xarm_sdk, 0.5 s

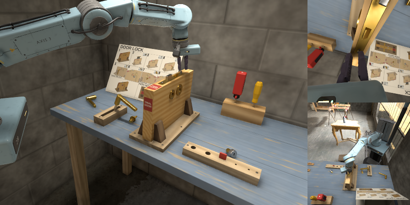R 799 69 257, 16 1 -99, -89 43 -14, 16. Base. Camera 353 -684 486, 36 83 -42, 92 -38 5
arm.set_servo_cartesian([799.4, 69.0, 256.6, -172.2, 4.5, -115.0])
arm.set_gripper_position(185)
base.move(0.0, 0.0, 0.0)

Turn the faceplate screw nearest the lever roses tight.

arm.set_servo_cartesian([799.9, 68.4, 256.4, -171.9, -4.2, -58.3])
